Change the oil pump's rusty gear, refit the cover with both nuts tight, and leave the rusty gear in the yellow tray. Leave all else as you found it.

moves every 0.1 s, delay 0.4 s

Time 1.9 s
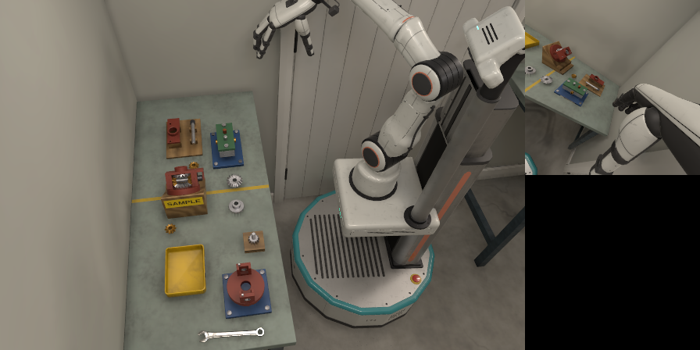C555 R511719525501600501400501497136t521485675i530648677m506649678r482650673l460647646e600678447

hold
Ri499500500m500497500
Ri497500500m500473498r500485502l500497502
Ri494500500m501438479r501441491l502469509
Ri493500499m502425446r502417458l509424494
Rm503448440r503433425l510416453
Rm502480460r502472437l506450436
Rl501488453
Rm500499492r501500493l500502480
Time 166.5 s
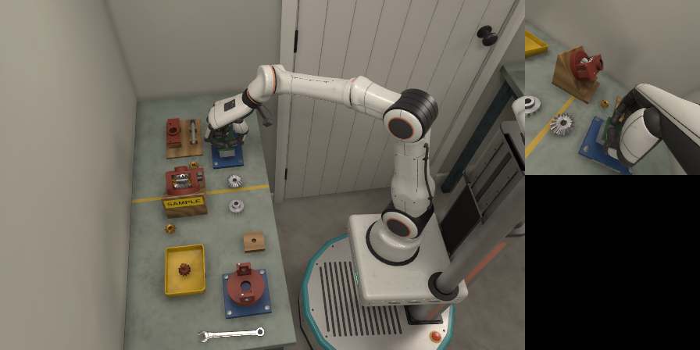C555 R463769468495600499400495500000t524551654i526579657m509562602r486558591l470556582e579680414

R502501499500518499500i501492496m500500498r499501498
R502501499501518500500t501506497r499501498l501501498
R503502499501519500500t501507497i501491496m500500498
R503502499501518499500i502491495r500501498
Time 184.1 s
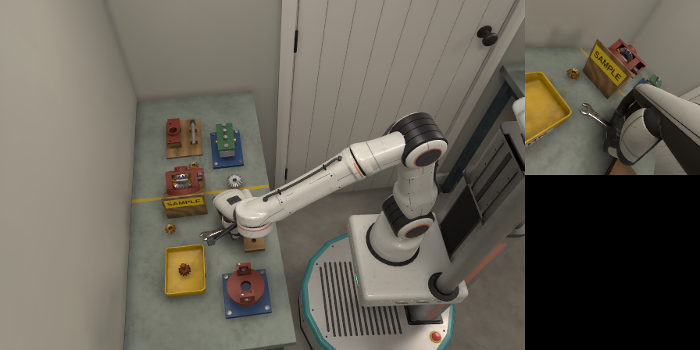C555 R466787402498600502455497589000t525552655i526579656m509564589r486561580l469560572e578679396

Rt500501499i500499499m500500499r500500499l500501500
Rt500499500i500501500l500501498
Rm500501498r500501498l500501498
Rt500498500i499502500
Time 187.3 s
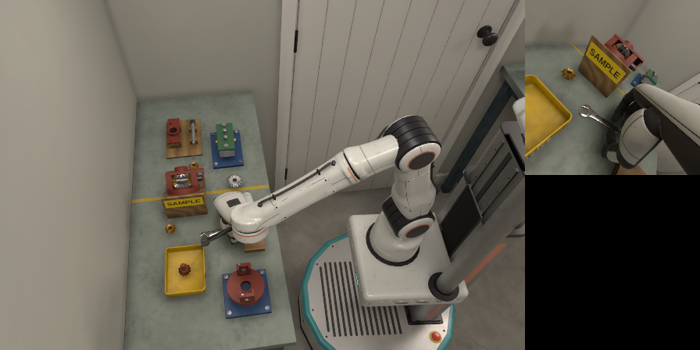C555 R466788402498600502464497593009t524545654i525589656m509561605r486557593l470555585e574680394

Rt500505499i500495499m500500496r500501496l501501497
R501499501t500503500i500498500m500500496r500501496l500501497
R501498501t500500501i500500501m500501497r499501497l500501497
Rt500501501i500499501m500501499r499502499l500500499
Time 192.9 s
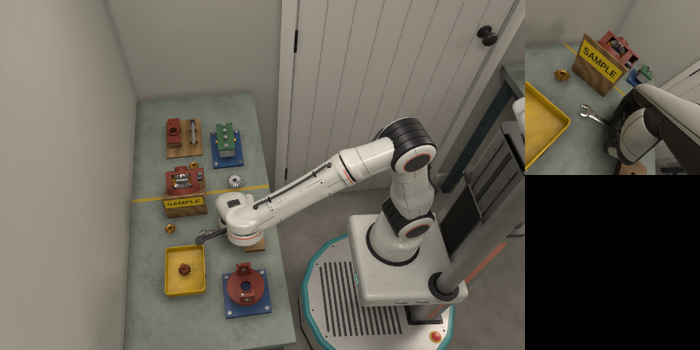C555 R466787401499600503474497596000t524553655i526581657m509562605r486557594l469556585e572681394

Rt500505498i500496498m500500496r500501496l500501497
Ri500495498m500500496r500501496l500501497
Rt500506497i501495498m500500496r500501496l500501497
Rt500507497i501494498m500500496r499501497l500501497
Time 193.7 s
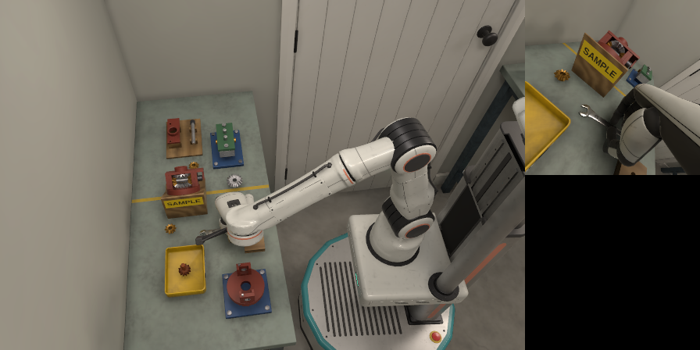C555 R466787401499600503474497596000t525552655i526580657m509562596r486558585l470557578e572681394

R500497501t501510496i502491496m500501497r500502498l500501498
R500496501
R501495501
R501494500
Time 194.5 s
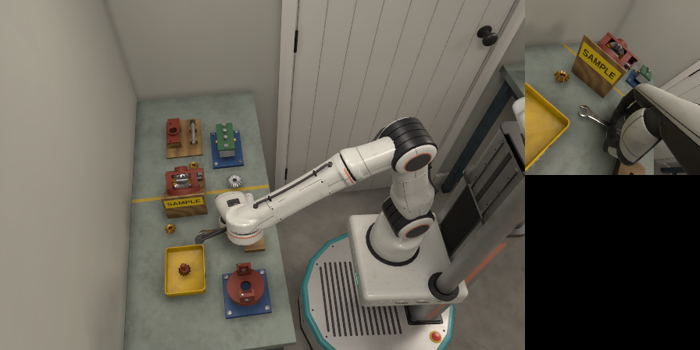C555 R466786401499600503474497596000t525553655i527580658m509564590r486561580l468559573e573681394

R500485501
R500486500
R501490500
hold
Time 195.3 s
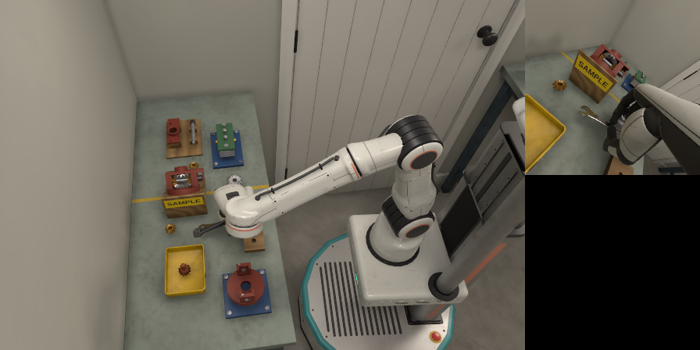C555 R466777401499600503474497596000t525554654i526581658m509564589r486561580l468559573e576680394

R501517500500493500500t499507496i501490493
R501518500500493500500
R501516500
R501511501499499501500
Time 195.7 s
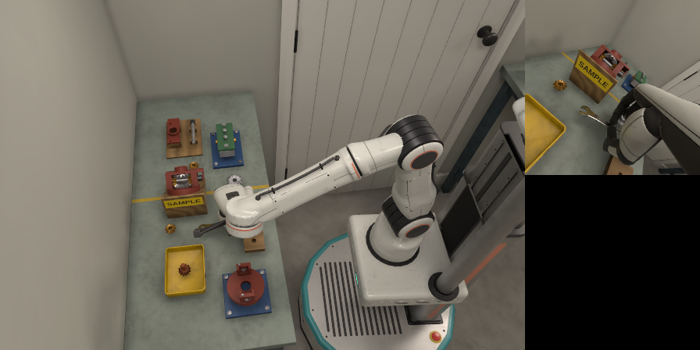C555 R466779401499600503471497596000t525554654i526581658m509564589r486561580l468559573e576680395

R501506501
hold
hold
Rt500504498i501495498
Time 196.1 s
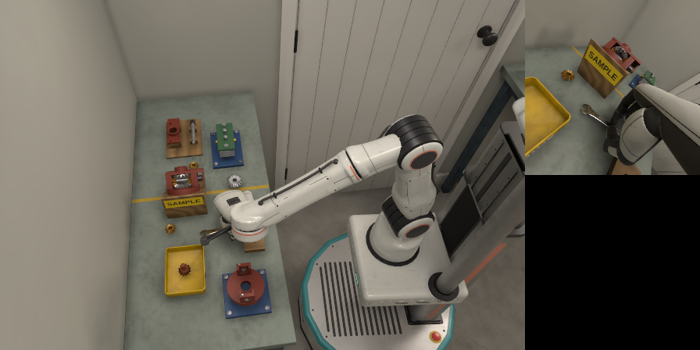C555 R466786401499600503464497593000t525553654i526580657m509564589r486561580l468559573e575680394

R501500500500499500500t500501500i500499500
Rt500499500i500501500
Rt500498500i500502500
R500500501t500497500i500503500
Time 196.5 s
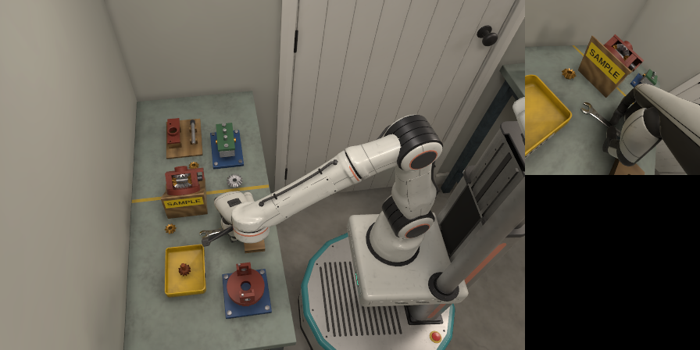C555 R466787401498600502464497593000t525552654i526580656m509564589r486561580l468559573e575680395

Rt500497500i500503500
Ri499503500m500498507r500497504l501497504
R501498500500501500500m500499508r500498504l501498504
Rt499500500m500500508r500497509l501498508
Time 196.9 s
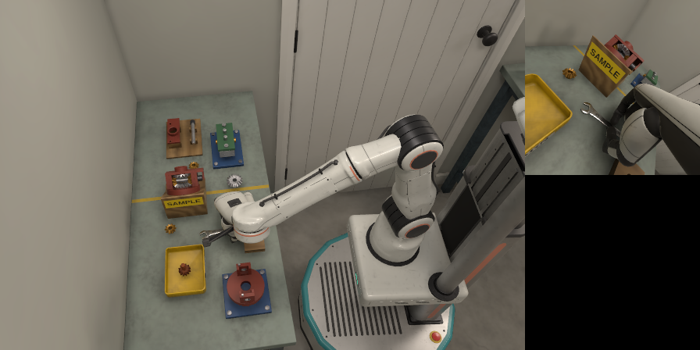C555 R467787401498600502463497593000t525551655i526581656m509564589r486561580l468559573e575680395

Rm500500504r500499506l501499506
Rm499500503r500500503l500500504
Rm499500503r500500503l501500502
R501499501500501500500m500500503l501500503
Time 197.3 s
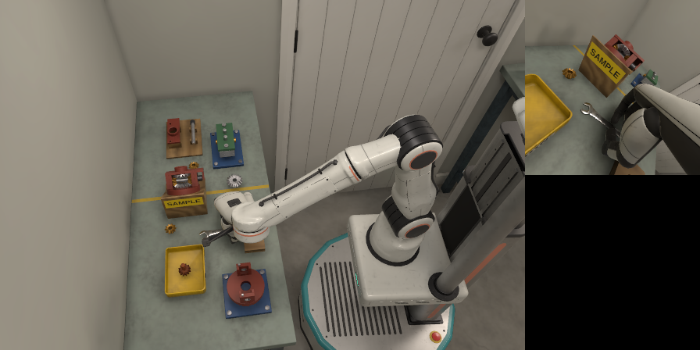C555 R466787401498600502464497593004t525548655i525585657m509562596r486559584l469557576e575680395

R501500499500506500500m500500503r500500503
R501500498500511500500m500500503r500499502
R500501498500509500500m500500503r500499502
Rm500500503
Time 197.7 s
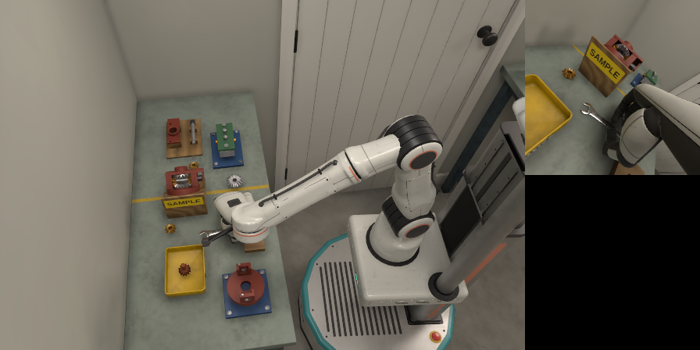C555 R466787401498600502464497593004t524548655i525585657m509562601r486558591l470556583e575680394

hold
hold
Rt500503500i500497500
R501500501t500505500i501495500
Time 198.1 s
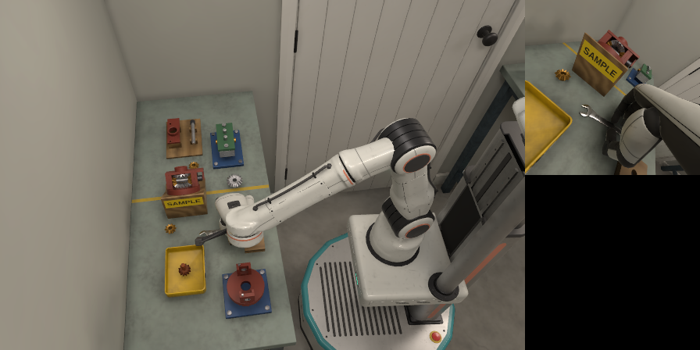C555 R466787400498600502475497597004t524548655i525585657m509562604r486557594l470556584e571681393

Ri501495500
Rt500503500i500495500
Rt500499499i500499499
R501500500t500502498i500497498m500500498r500500498l500500498
Rt501503498m500500495r500500496l500500496
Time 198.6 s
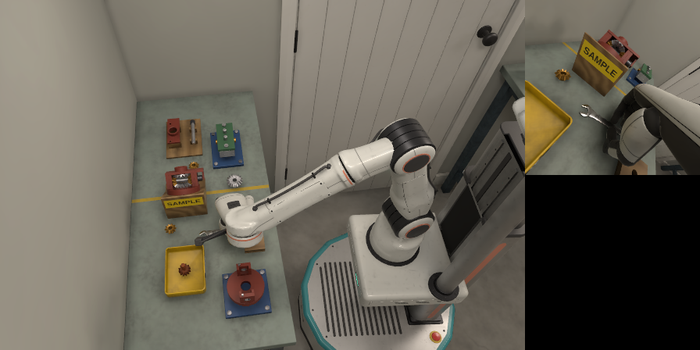C555 R466787400498600502475497597000t524552655i526581657m509562605r486557594l470556584e571681393

Rr500500496
Rm500500495r500500496l501501496
Rm500500496r500500496l501501497
Rm500500496r500501496l500501497
Rm500501497l500501498
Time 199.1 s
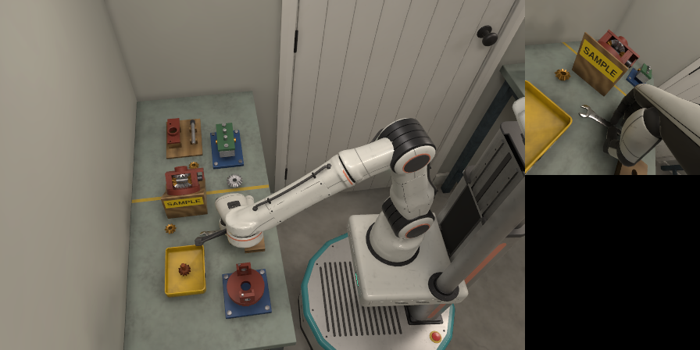C555 R467788400499600502475497597000t524552654i526581656m509562601r486557590l470556581e571681393

hold
Rr499502498
hold
R501498500
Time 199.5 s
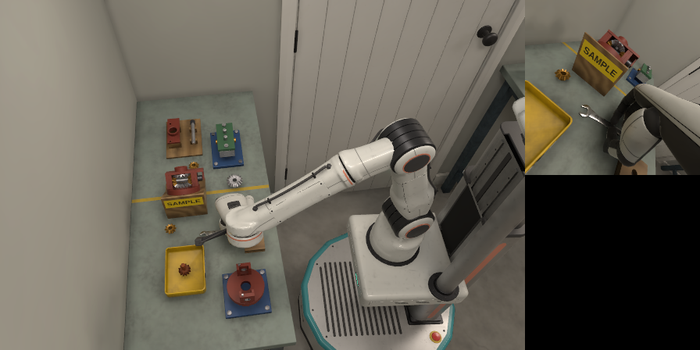C555 R466788400499600502475497597000t524552654i526581656m509562595r486557585l469558577e571681393

hold
R500497501
R500496501
R501494501
R501493500
R501491500t500504499i501496499m500500498r500501499l501500499
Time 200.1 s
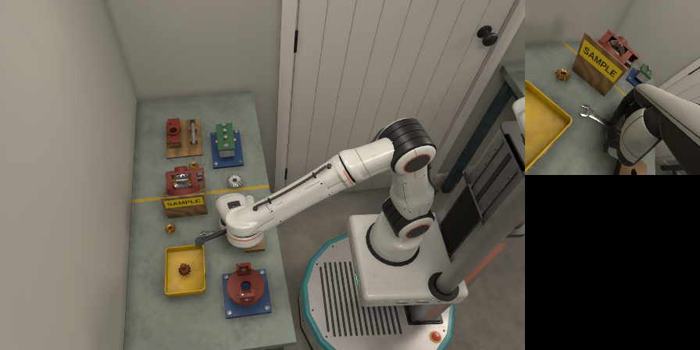C555 R466787400499600502475497597000t525552654i526581656m509563595r486559584l469558577e572681393

R501489500i501495498m500500497r500501498l500501498
R501487501t500504498m500501496r500501497l500501497
R500485501m500501497r500501497l500501497
R500486501m500501498
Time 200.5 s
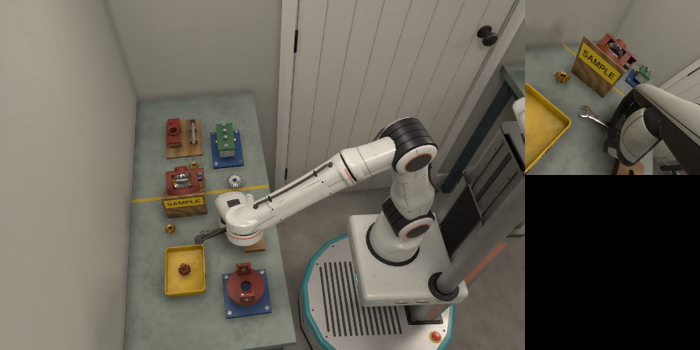C555 R466784400499600502475497597000t525553654i526580657m509563594r486559584l469558576e573681394

R501488500r499501498
R501493500
hold
R501499501
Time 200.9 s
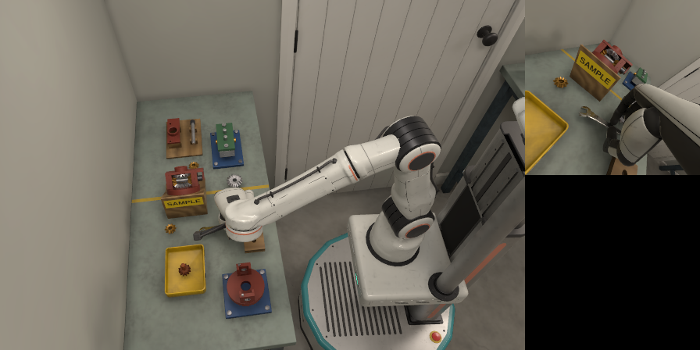C555 R466779400498600502475497597000t525553654i526580657m509564590r486560580l469559573e575680394

hold
R501498502
R505491505
R511483511
R520480522501500501500
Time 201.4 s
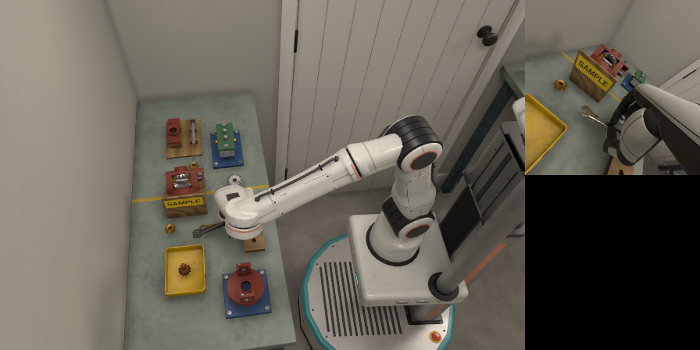C555 R467777400499600502475497597000t525553654i526580657m509564590r485561579l469559573e575680394

R528480532502499502500
R532481536502499502500
R533481537502500502500
R532482538503500502500
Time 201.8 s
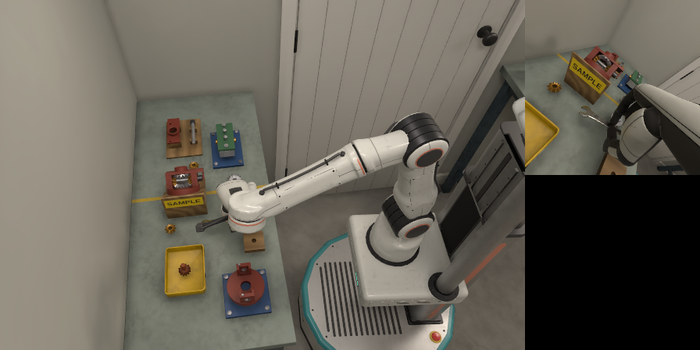C555 R471772405498600503475497597000t525553654i526580657m509564590r485561579l469559573e582678397

R531484540503500502500
R524490543503500502500
R516496547503501502500
R507500550503501502500
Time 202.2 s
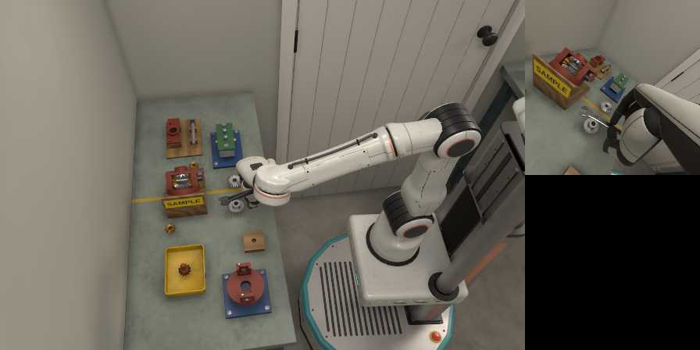C555 R485763422494600506474493596000t525553654i526580657m509564590r485561579l469559573e602677401

R499500552503500502500
R493499553504500502500
R491499552504500502500
R490500549504500503500
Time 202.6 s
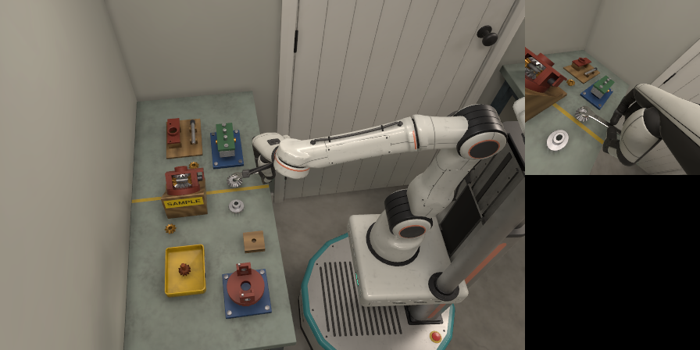C555 R492761442491599508474490596000t525553654i526580657m509564590r485561579l469559573e612678400

R491501546
R494505532503501502500
R496509518
R498507507502500502500
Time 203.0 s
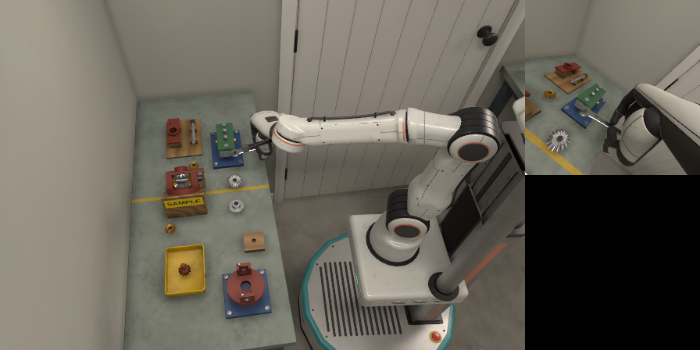C555 R488761464488599511473486595000t525553654i526580657m509564590r485561579l469559573e606677398

hold
hold
hold
hold
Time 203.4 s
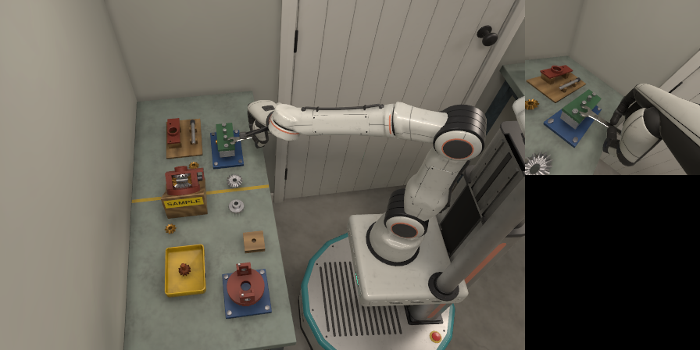C555 R486764474486598513474484595000t525553654i526580657m509564590r485561579l469559573e601677399

hold
R500505499
R499509499500499500500
R499510499
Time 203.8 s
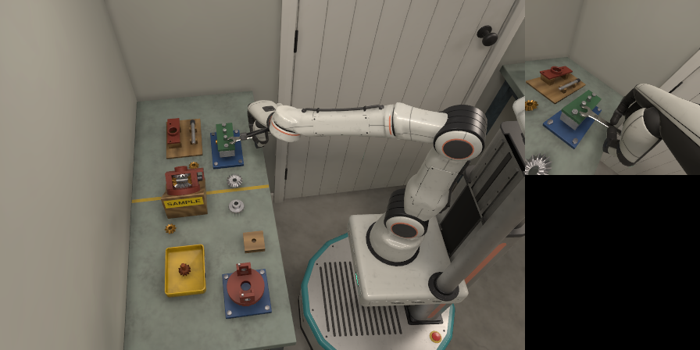C555 R486764474486598513474483595000t525553654i526580657m509564590r485561579l469559573e601677399

R500507500
R501504500
Rt499504499i501494497m500500499
hold
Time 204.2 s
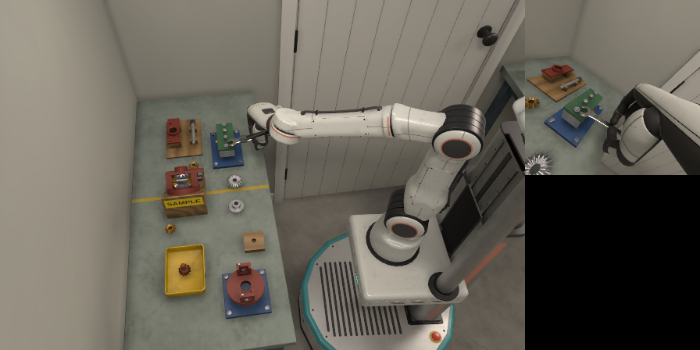C555 R486767473486598513473483595000t525553654i526580657m509564590r485561579l469559573e600677399

hold
R499500499
hold
R499499499
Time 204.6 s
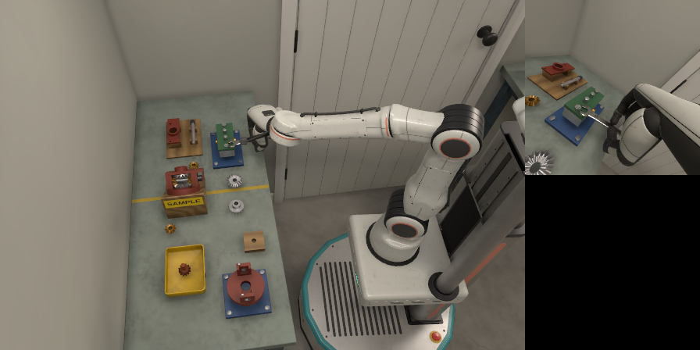C555 R486768473486598513473483595000t525552655i526580657m509564589r485561579l469559573e600677399

R499499500
R498499502500499500500
R497500504500496500500
R496500508500491501500
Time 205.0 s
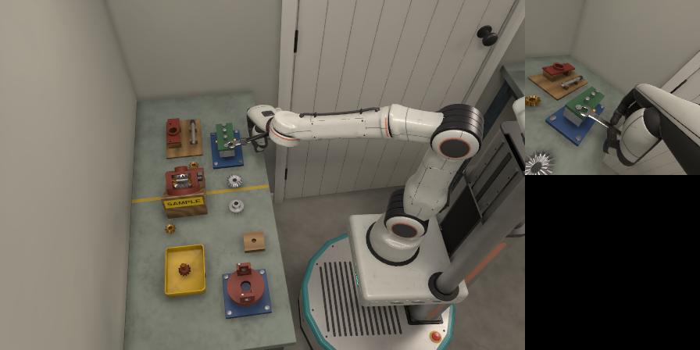C555 R486768473486598513473483595000t524552655i526580657m509564589r485561579l469559573e600677400

R496500511500487501500
R496499511500485500500
R496499510501485500500
R495498508501487501500
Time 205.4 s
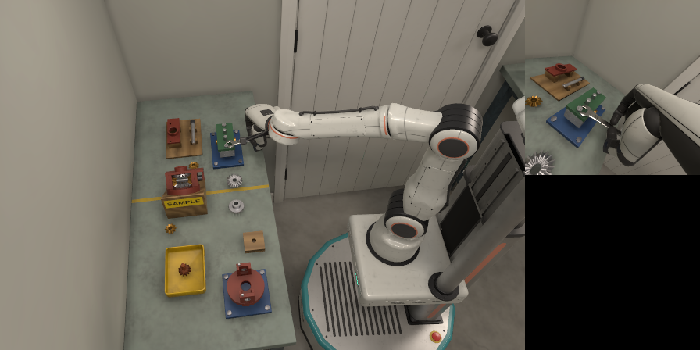C555 R484769475485598512467483593000t524552655i526580657m509564589r485561579l469559573e599677400

R496499506500490501500
R497499504500493501500
R498499501500495501500
R499498500
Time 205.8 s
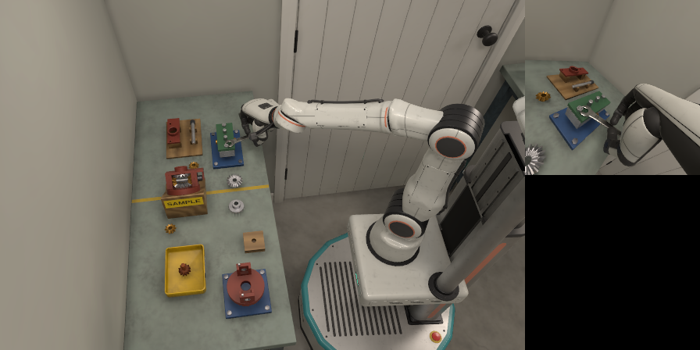C555 R482769479483598509447483583000t523552655i526580657m509564589r485561579l469559573e599677400

hold
hold
hold
hold
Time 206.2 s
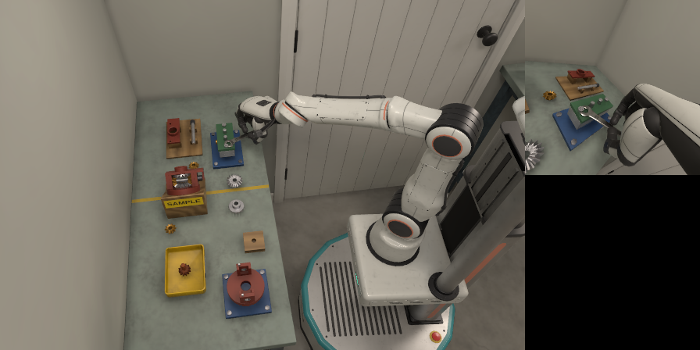C555 R481769480482598507441483579000t524552655i526580657m509564589r485561579l469559573e598677400

hold
R500500499
hold
R501500499
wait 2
R499499499499500499500
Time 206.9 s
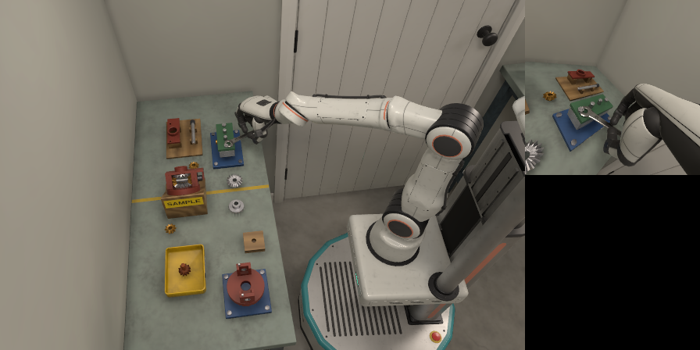C555 R480769480482598507441483579000t524552655i526580657m509564589r485561579l469559573e598677400

R498499498
R497499497499500499500
R498499497
R499499498
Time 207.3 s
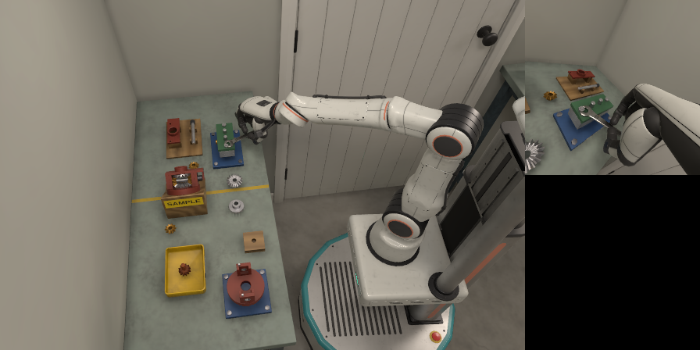C555 R481769480482598507441483579000t524552655i526580657m509564589r485561579l469559573e598677400

R500499498
hold
hold
hold
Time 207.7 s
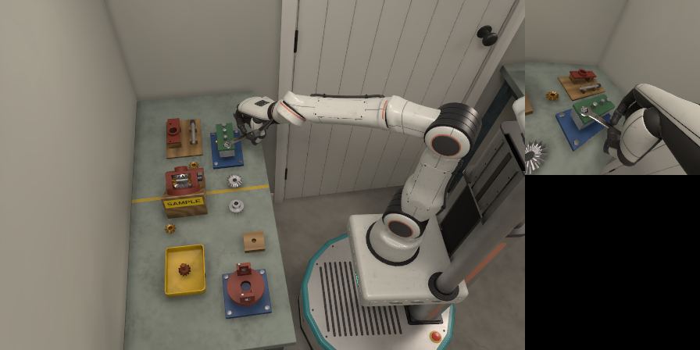C555 R480769479483598506441485579000t524552655i526580657m509564589r485561579l469559573e598677400

R501499499500500496500t501507496i501493496
R501499499500501493500t501508496
R501499499500501494500t501508496
R501499499500501497500
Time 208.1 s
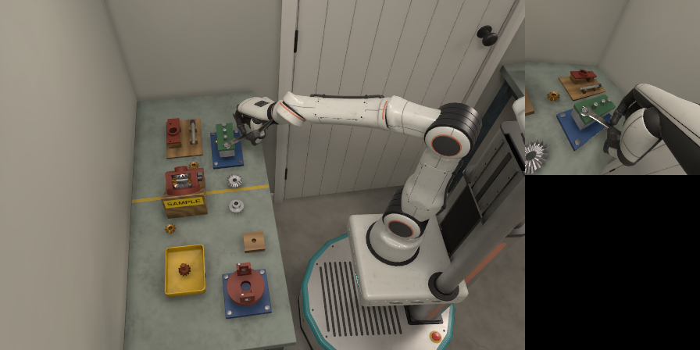C555 R479768478483598506441485579000t524552655i526580657m509564589r485561579l469559573e598677400

hold
hold
Rl501499501
Rt501506497
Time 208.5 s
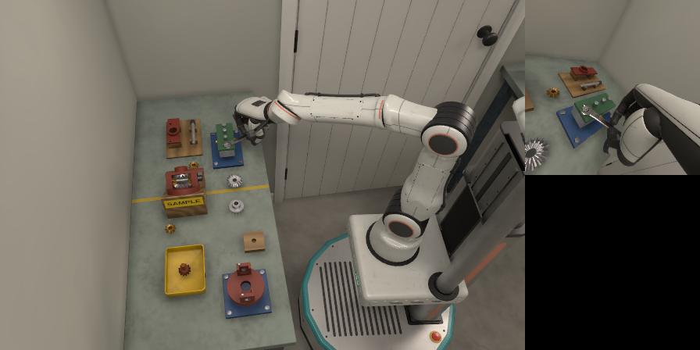C555 R480768478490599506441489580000t524552655i526580657m509564589r485561579l469559573e596677402

hold
Rl501499501
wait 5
R503499496500506500500l501498502
R505499492500513500500
R505499490500515500500l501498502
R504499489500515500500l501498502
R504499489500514500500
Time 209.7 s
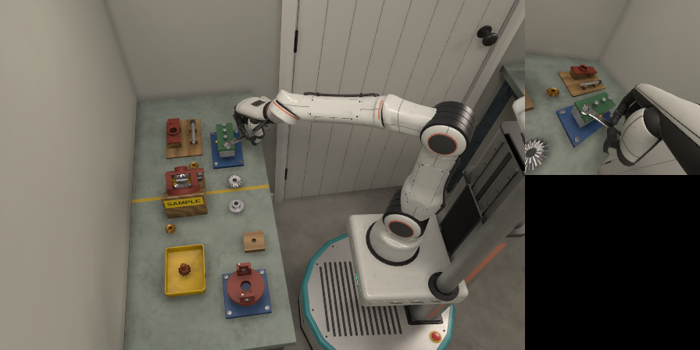C555 R480768478491599506442490581000t525552655i526580657m509564589r485561580l469558573e596677401

R503499489501514499500l501498502
R502499489500515499500
R503499490500514499500
R506499493500509499500
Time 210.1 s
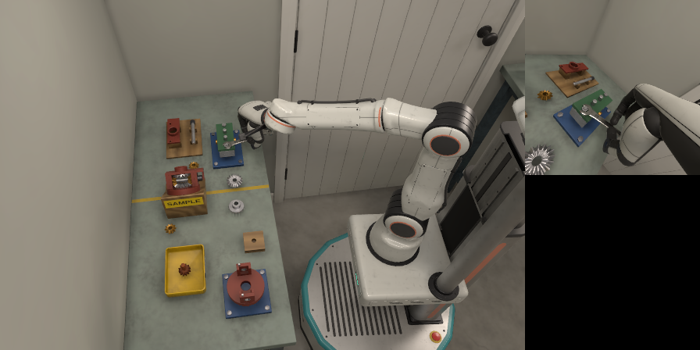C555 R482768474491599508462489592000t525552655i526580657m509564589r485561580l469555576e596677401

R510499496499504499500
R516499497499503500500
R520499495499506500500
R521499490499510499500
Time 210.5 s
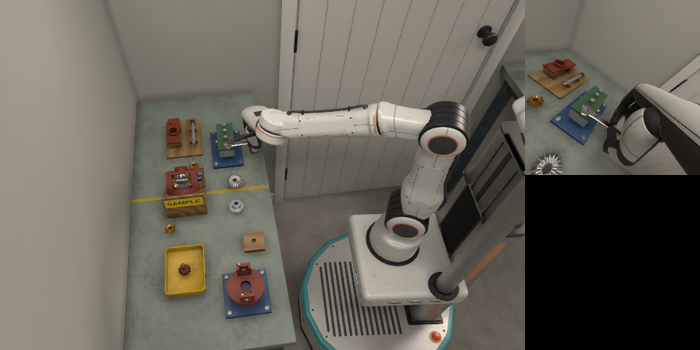C555 R483768470494599511481488598000t525552655i526580657m509564589r485561580l469553577e593677402

R521498484500514499500
R519499479500517499500
R516499476499518499500
R509500476499518499500
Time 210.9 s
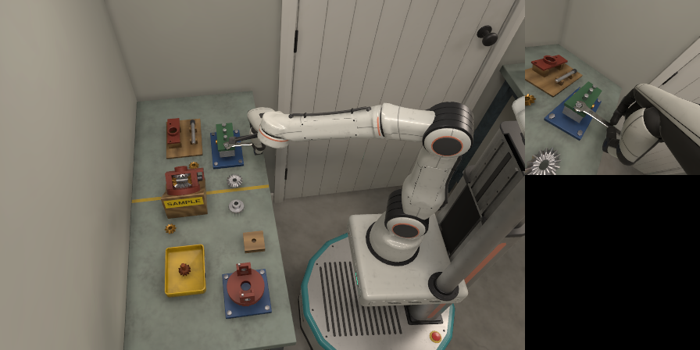C555 R489768468494599510490489599000t526553655i526580657m509564589r485561580l469553577e597677401

R503500478499516498500
R500500482499513498500
R499500486499509499500
R499500490498506499500
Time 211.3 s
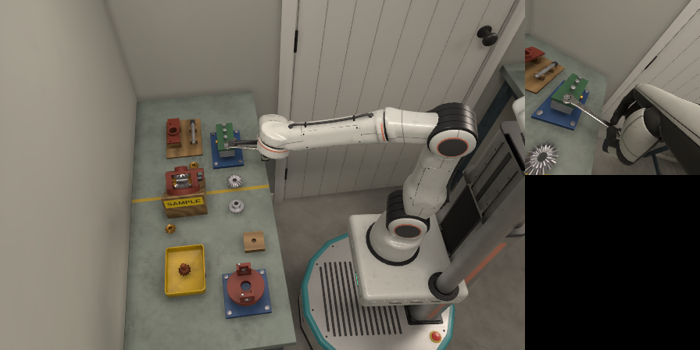C555 R496767460496599512515488598000t526553655i526580657m509564589r485561580l469553577e595677401

R499500493498504499500
R500500496499502500500
hold
hold
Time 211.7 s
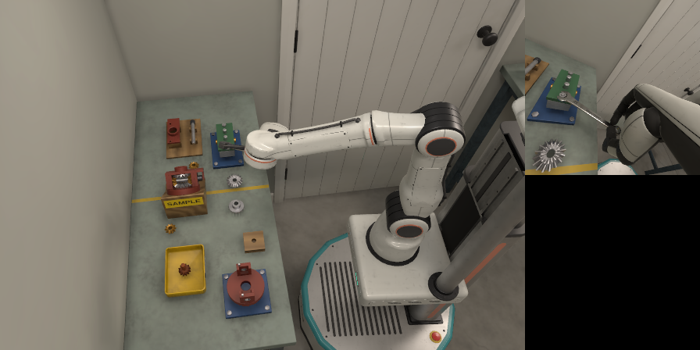C555 R495767454499599513532488594000t526553655i526581657m509564589r485561580l469553577e588677402

hold
R497499490499507499500
R493499483499514499500
R490500480500516499500
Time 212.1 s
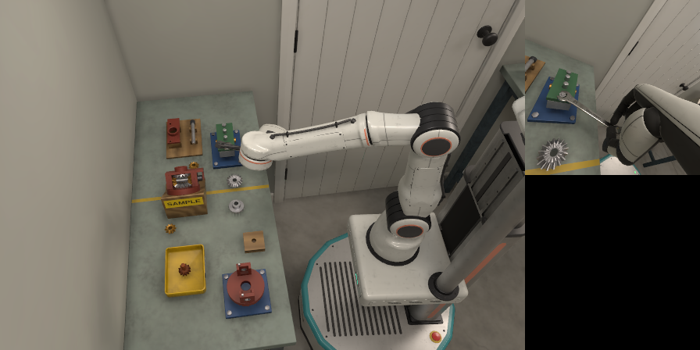C555 R495767453500599512535489593000t526553655i526581657m509564589r485561580l469553577e587677402

R489500481500516500500
R487500481500516500500
R486500482500516499500
R485500483500516499500
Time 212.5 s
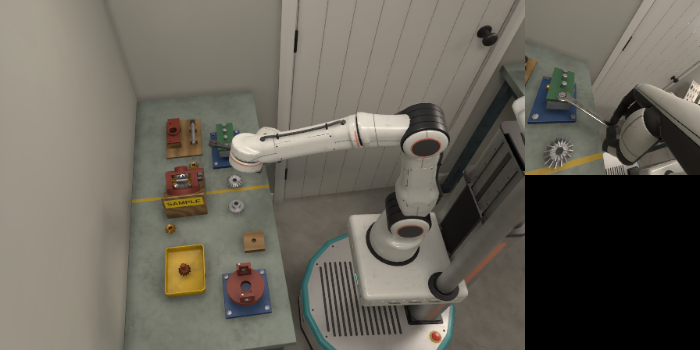C555 R493767448502599512549488586000t526553655i526581657m509564589r485561580l469553577e579679402

R484500484500515499500
R487499487499512499500
R491500491499508500500
R495500494499504500500
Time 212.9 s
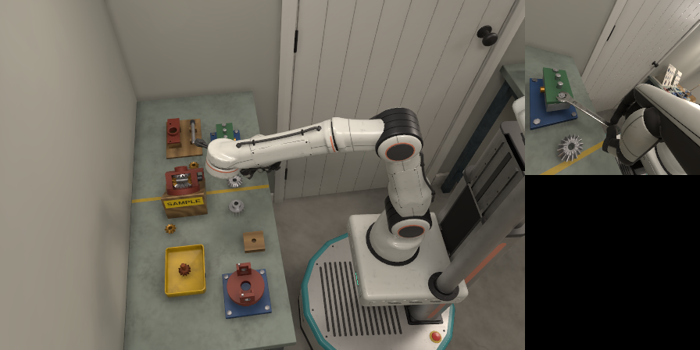C555 R487767442506599513569487571000t526553655i525582657m509564589r485561580l469553577e565683402

hold
hold
hold
R495499495499503500500
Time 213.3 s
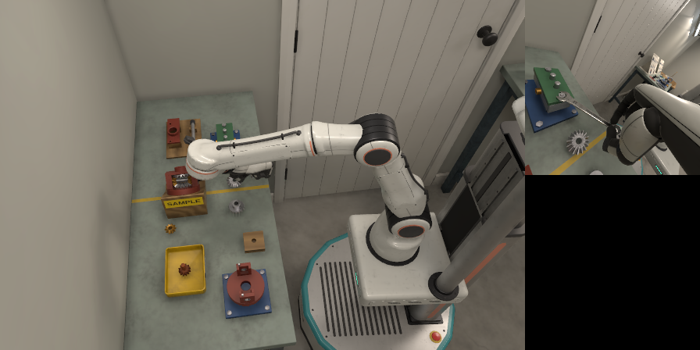C555 R483767439509599512578486561000t526554654i525582658m509564589r485561580l469553577e556687402

R491499492500507500500
R489499491500508499500
R489499492499508499500
R491500493499506500500
R493500495499504500500
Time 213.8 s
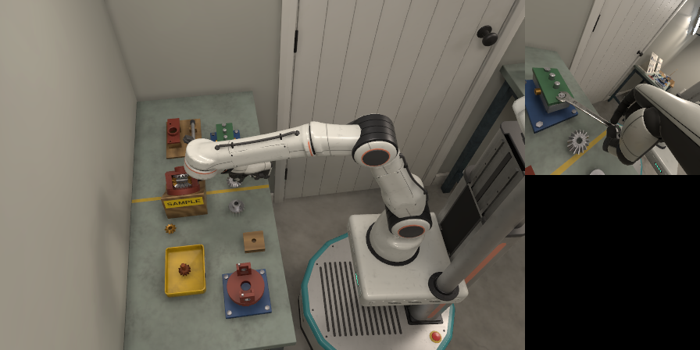C555 R482767438509599512580486558000t526554654i525582658m509564589r485561580l469553577e553688402

R496499496
hold
hold
R496499496500503500500
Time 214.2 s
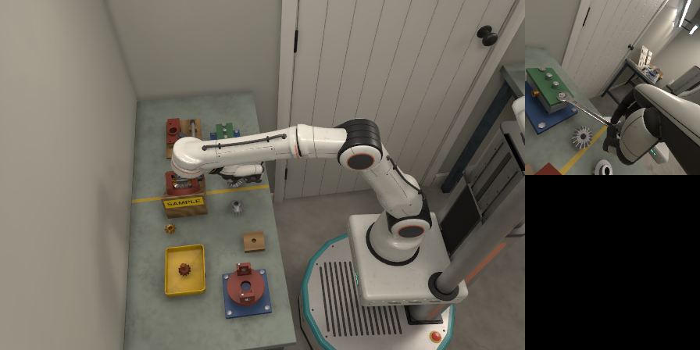C555 R479767436511599511586485548000t526554654i525583658m509564589r485561580l469553577e547692403

R492499495500506499500
R491500495499505499500
R493500496499503500500
hold
